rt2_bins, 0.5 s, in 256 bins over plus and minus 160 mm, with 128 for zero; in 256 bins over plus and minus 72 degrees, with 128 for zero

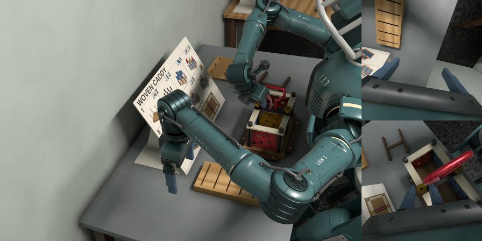R 318 -50 128, -20 -52 -83, -93 36 0, 33. L 417 398 214, 0 0 -100, 0 100 0, 110. Base. Camera 116 1028 954, 32 -70 -63, -93 -36 -8

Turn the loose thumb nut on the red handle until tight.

0 128 128 128 128 128 129 179 128 128 128 128 128 128 0 128 128 128
